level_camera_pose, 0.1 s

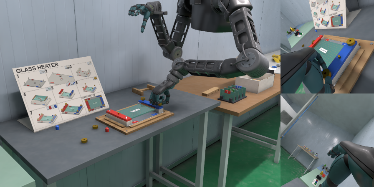R -7 97 1417, -32 70 -64, -30 -71 -63, 96, tips 15 -12 123, 21 106 124, 4 106 125, -13 107 122. L 95 497 1306, 0 100 -1, 94 1 34, 9, tips 18 -29 106, 19 -63 107, 6 -44 71, -10 -40 63. Base. Camera 546, 0 31 95, 100 0 0
R498524604468570436470429437096t500500500i500500500m500500500r500500500 L524624577500600499594501534009t500500500i500500500m500500500r500500500 B500500500

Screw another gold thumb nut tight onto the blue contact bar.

L523624576500600500598500482000t501476487i504521488m500500497r500500497
